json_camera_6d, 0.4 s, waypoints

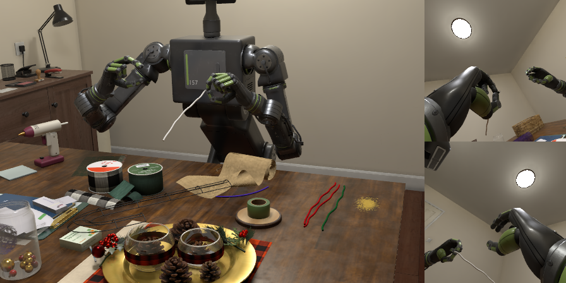R -228 -209 1584, 93 7 -37, -4 -95 -30, 29, tips 15 24 125, 24 69 125, 6 69 125, -10 40 66, -21 39 60. L -21 -155 1542, -95 20 -22, 12 94 32, 0, tips 17 -37 106, 19 -49 107, 7 -45 64, -10 -42 58, -22 -41 52. Camera 580, -3 -96 -29
{"right": {"position": [-0.228, -0.209, 1.584], "rotation": [0.374, -0.293, 0.880, -0.043, -0.953, -0.299], "gripper": 0.029, "thumb": [0.015, 0.024, 0.125], "index": [0.024, 0.069, 0.125], "middle": [0.006, 0.069, 0.125], "ring": [-0.010, 0.040, 0.066], "little": [-0.021, 0.039, 0.060]}, "left": {"position": [-0.021, -0.155, 1.542], "rotation": [-0.276, -0.281, 0.919, 0.124, 0.938, 0.324], "gripper": 0.000, "thumb": [0.017, -0.037, 0.106], "index": [0.019, -0.049, 0.107], "middle": [0.007, -0.045, 0.064], "ring": [-0.010, -0.042, 0.058], "little": [-0.022, -0.041, 0.052]}}

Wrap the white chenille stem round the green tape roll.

{"right": {"position": [-0.207, -0.208, 1.576], "rotation": [0.375, -0.292, 0.880, -0.043, -0.954, -0.298], "gripper": 0.029, "thumb": [0.015, 0.024, 0.125], "index": [0.024, 0.068, 0.125], "middle": [0.006, 0.069, 0.125], "ring": [-0.010, 0.040, 0.066], "little": [-0.021, 0.039, 0.060]}, "left": {"position": [-0.102, -0.199, 1.559], "rotation": [-0.275, -0.278, 0.920, 0.063, 0.950, 0.306], "gripper": 0.000, "thumb": [0.018, -0.041, 0.104], "index": [0.020, -0.045, 0.105], "middle": [0.006, -0.045, 0.064], "ring": [-0.011, -0.043, 0.058], "little": [-0.021, -0.040, 0.053]}}
